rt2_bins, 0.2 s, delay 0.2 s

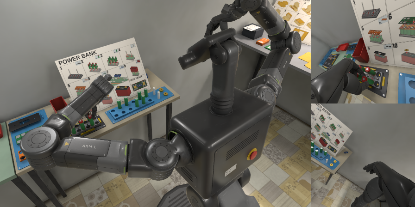R 360 -299 339, 0 0 -100, 100 0 0, 96, tips 15 -12 123, 21 106 124, 4 106 125, -13 107 122, -28 104 102. L 509 297 77, 0 0 -100, -72 -69 0, 5, tips 15 -33 124, 16 -61 125, 6 -45 63, -10 -43 56, -22 -42 51. Base. Camera -220 412 761, 62 -40 -67, -56 -83 -2

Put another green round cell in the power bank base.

0 128 128 128 128 128 128 0 128 128 128 128 128 128 128 128 128 128 128 128 128 128 128 128 128 127 128 128 128 255 128 128 128 128 128 128 128 128 128 128 128 128 128 128 128 128 128 128
